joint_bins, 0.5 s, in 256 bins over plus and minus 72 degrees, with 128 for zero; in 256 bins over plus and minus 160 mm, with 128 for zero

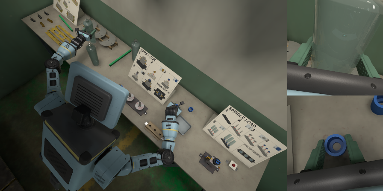R joints 94 40 -61 82 -138 62 41, 732 -293 23, 67 0 -74, -1 -100 -1, 38. L joints 119 67 -101 49 -99 -11 18, 713 725 193, 97 26 -1, 26 -97 1, 73. Torso joints 335. Base. Camera 134 -333 1190, 37 24 -90, 66 -74 7

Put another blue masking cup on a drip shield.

131 130 130 133 131 133 128 0 128 128 128 128 128 128 128 145 128 128 128 128
